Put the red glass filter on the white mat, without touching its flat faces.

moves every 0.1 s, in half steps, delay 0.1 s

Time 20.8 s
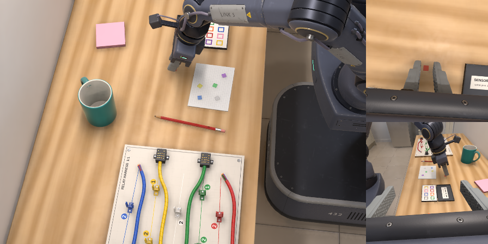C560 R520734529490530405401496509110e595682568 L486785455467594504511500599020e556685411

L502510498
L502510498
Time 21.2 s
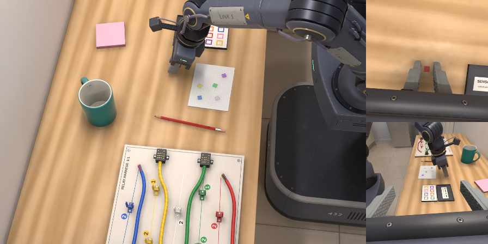C560 R520734529490530405401496509110e595682568 L486788454467594504511500599020e555686412

L502504500
hold
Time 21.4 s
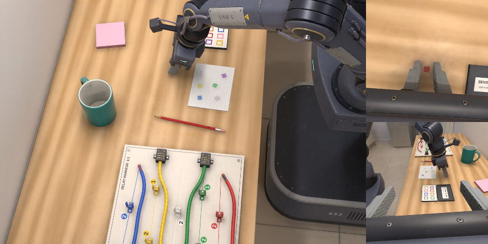C560 R520734529490530405401496509110e595682568 L486788454467594504511500599020e554686412

L502502498
hold
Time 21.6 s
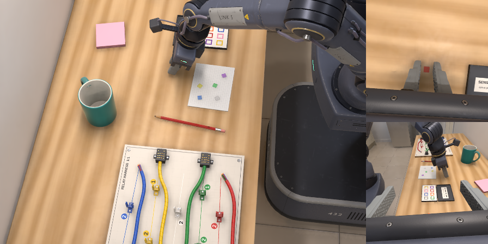C560 R520734529490530405401496509110e595682568 L486788454467594504511500599020e554686412

L502504498
hold
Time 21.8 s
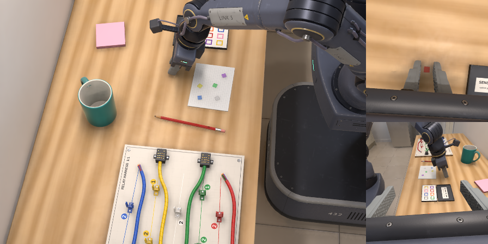C560 R520734529490530405401496509110e595682568 L486789454467594504511500599020e554686412

L502504500
hold
L502498500
hold
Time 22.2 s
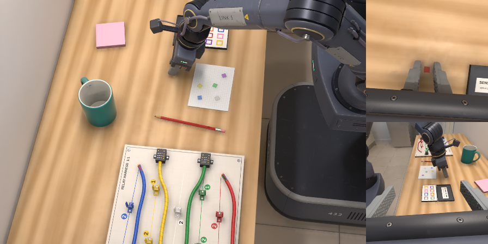C560 R520734529490530405401496509110e595682568 L486789454467594504511500599020e554686412

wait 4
L500500498500500500489
hold
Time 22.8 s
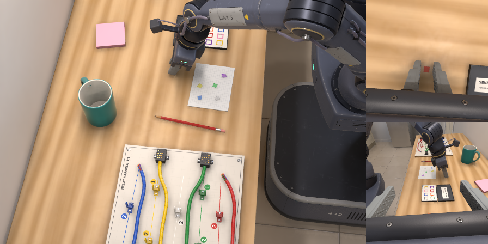C560 R520734529490530405401496509110e595682568 L486789454467594504511500599019e554686412

hold
L502498500
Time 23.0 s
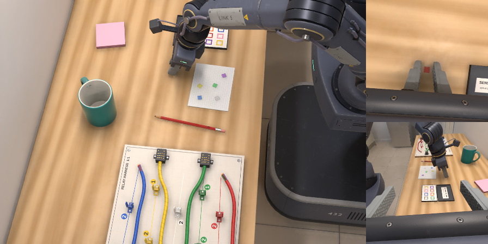C560 R520734529490530405401496509110e595682568 L486789454467594504511500599009e554686412

hold
hold
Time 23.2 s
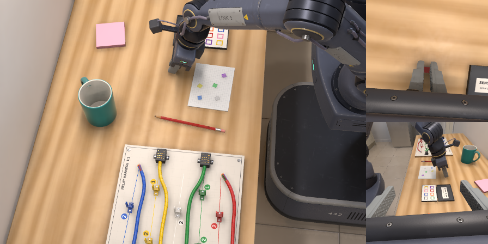C560 R520734529490530405401496509110e595682568 L486789454467594504511500599009e554686412

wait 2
L504482498
L512462496
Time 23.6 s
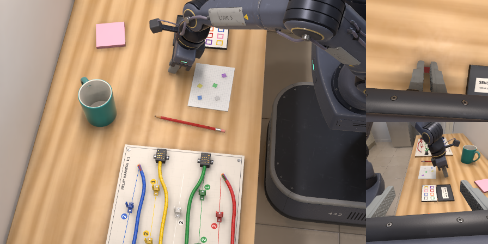C560 R520734529490530405401496509110e595682568 L486789454467594504511500599009e555686412

L530448494
L550448492
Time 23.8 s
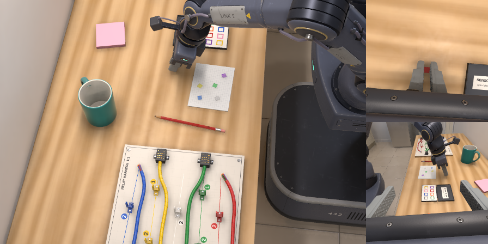C560 R520734529490530405401496509110e595682568 L488784454467594504511500599009e559683410

L570466488
L576496486
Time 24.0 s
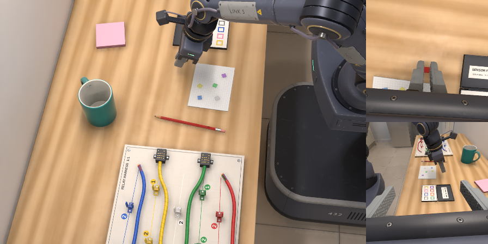C560 R520734529490530405401496509110e595682568 L494778453467594504511500599009e566680408

L564522490
L544536494
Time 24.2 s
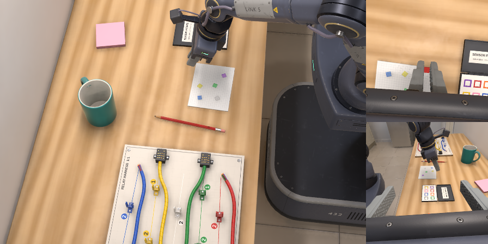C560 R520733529490530405401496509110e595682568 L502779452466594504512500599009e570678407

L522536496
L510528498
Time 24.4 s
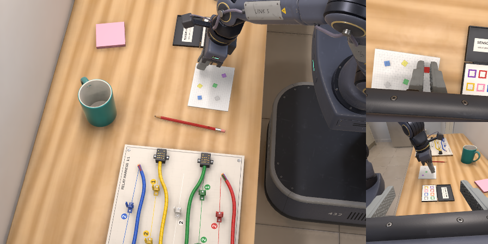C560 R520734529490530405401496509110e595682569 L506784451467594504511500599009e569678408

L504514500
hold
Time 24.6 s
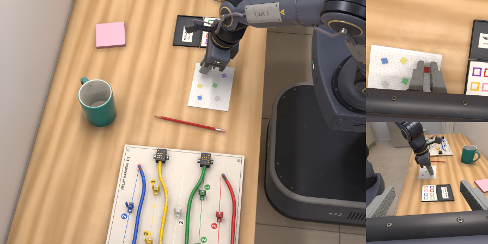C560 R520734529490530405401496509110e595682568 L506786451467594504511500599009e568678409

L502500498
hold
hold
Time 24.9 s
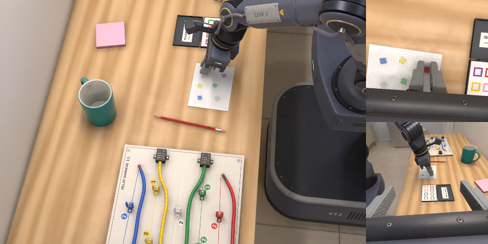C560 R520734529490530405401496509110e595682568 L506786451467594504511500599009e568679409

L502502498
L500506498
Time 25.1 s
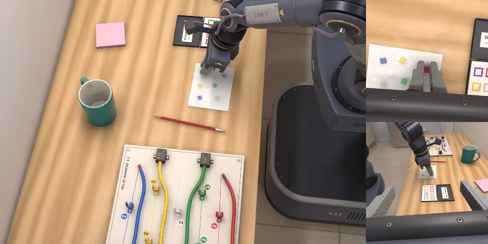C560 R520734529490530405401496509110e595682568 L506787451467594504511500599009e568679409

L500506498
L500504498
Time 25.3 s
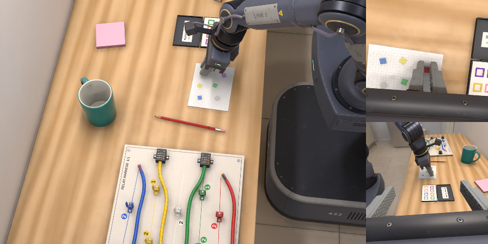C560 R520734529490530405401496509110e595682568 L506788451467594504511500599009e567679409

L502502498
L502502500
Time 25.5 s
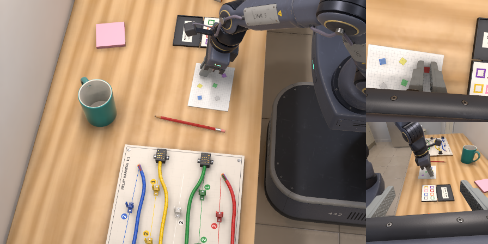C560 R520734529490530405401496509110e595682568 L506788451467594504511500599009e567679409

L502502500
L502498500
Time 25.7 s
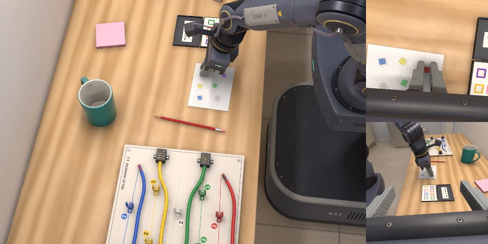C560 R520734529490530405401496509110e595682568 L506788451467594504511500599009e567679409

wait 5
L500500498500500500509
hold
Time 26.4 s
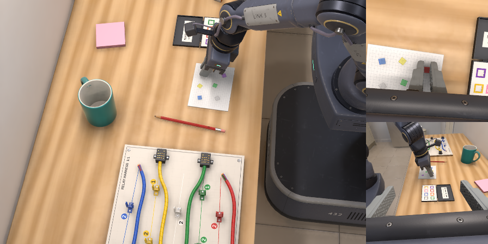C560 R520734529490530405401496509110e595682568 L506788451467594504511500599009e567679409

hold
hold
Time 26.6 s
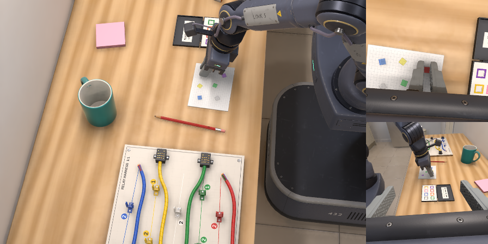C560 R520734529490530405401496509110e595682568 L506788451467594504511500599017e567679409

hold
L502492500
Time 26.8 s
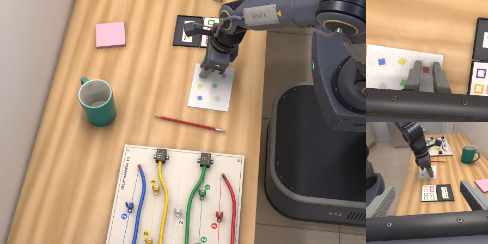C560 R520734529490530405401496509110e595682568 L506788451467594504511500599018e567679409

L504480500500500502516
L506460498
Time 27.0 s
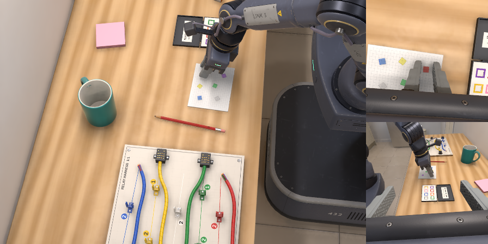C560 R520734529490530405401496509110e595682568 L506786451466594504511500599032e568678409

L512438498500500500528
L518420496
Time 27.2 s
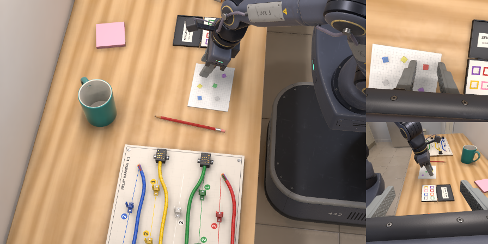C560 R520734529490530405401496509110e595682568 L507780451466594504511500599048e573677407

L526410496500500500522
L532416496
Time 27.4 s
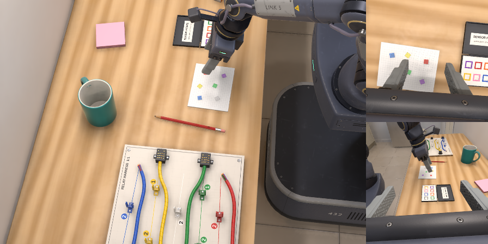C560 R520734529490530405401496509110e595682568 L509771450466594504511500599070e580675404

L532430498
L528448496
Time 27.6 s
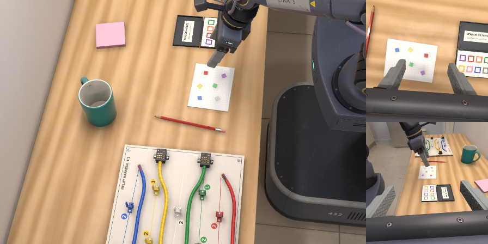C560 R520733529490530405401496509110e595682569 L513763450466594504511500599070e587674402

L522464496
L514480498
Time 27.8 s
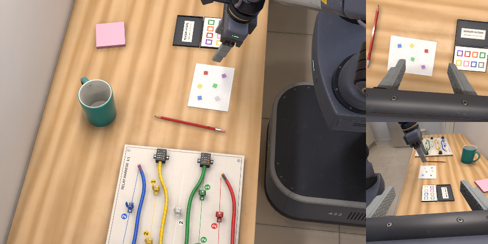C560 R520734529490530405401496509110e595682569 L515759450466594504511500599070e590673401

hold
hold
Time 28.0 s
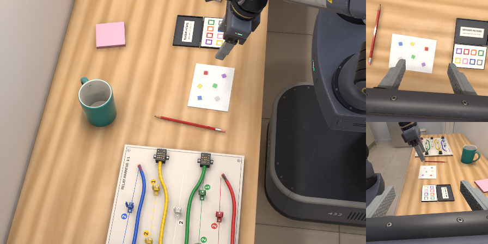C560 R520734529490530405401496509110e595682569 L516758450466594504511500599070e591673401

hold
hold
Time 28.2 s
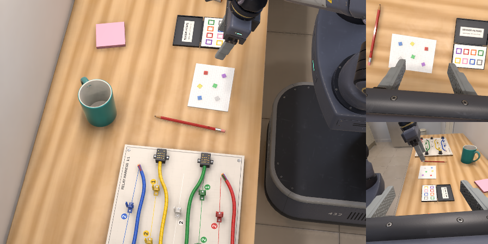C560 R520734529490530405401496509110e595682569 L516758450466594504511500599070e591673401

hold
hold
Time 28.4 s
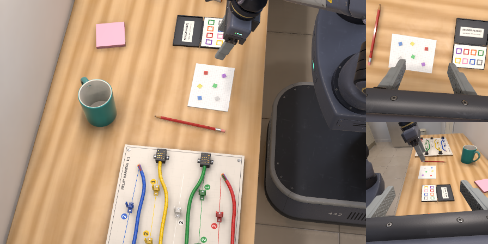C560 R520734529490530405401496509110e595682569 L516758450466594504511500599070e591673401

hold
hold
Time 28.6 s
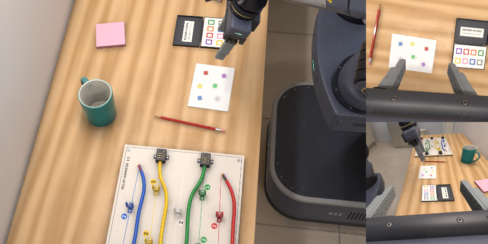C560 R520734529490530405401496509110e595682568 L516758450466594504511500599070e591673401

hold
hold
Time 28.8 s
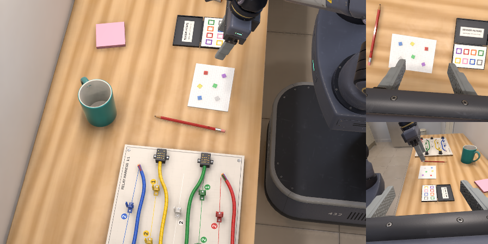C560 R520734529490530405401496509110e595682568 L516758450466594504511500599070e591673401

done
